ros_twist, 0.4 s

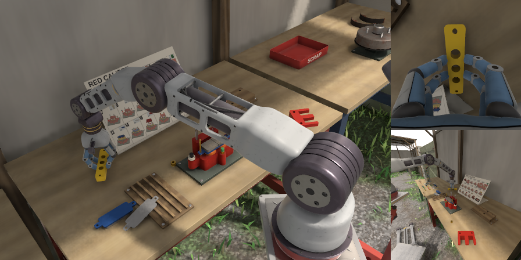R 807 -446 869, 1 0 -100, 100 10 1, 26, tips 18 -21 146, 18 21 146, -18 21 146, -18 -21 146. Base. Camera 420 529 1752, 4 -79 -61, -100 -1 -5

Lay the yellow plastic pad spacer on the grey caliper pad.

twist: {linear: {x: -0.214, y: -0.027, z: 0.133}, angular: {x: -0.01, y: 0.01, z: -0.50}}
gripper: {position: 0.011}
thumb: {thumb_x: 0.000, thumb_y: 0.000, thumb_z: 0.000}
index: {index_x: 0.000, index_y: 0.000, index_z: 0.000}
middle: {middle_x: 0.000, middle_y: 0.000, middle_z: 0.000}
ring: {ring_x: 0.000, ring_y: 0.000, ring_z: 0.000}
cmd_vel: {linear: {x: 0.000, y: 0.000}, angular: {z: 0.000}}
